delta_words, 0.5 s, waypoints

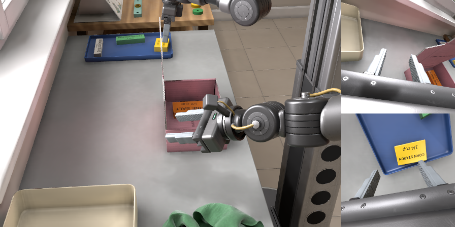R -33 698 1492, -16 99 0, 8 1 100, 83. L -1 583 772, -81 38 44, 37 -25 89, 50. Base. Camera 775, -1 58 82, 100 3 0

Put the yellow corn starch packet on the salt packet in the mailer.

R left 21 down 26 away 37 tipaway 0 L right 0 tipaway 0 B500500500
